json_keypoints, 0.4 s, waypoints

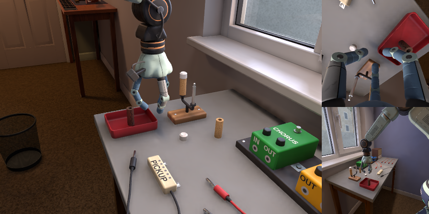R 519 -40 94, 1 -4 -100, 0 100 -4, 38, tips 0 -27 146, 23 14 146, -24 13 146. Camera 221 -612 436, 43 77 -48, 87 -49 0
{"arm": {"points": [518.2, -36.0, 213.6, 519.0, -69.2, 94.8, 519.2, -11.4, 92.7], "thumb": [0.0, -26.7, 146.2], "index": [23.1, 13.5, 146.3], "middle": [-23.8, 13.4, 146.0]}}

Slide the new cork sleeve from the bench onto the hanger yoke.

{"arm": {"points": [636.6, -121.9, 213.3, 645.6, -158.5, 95.8, 646.8, -100.6, 92.2], "thumb": [0.0, -27.1, 146.2], "index": [24.0, 12.9, 146.2], "middle": [-24.3, 13.7, 146.0]}}
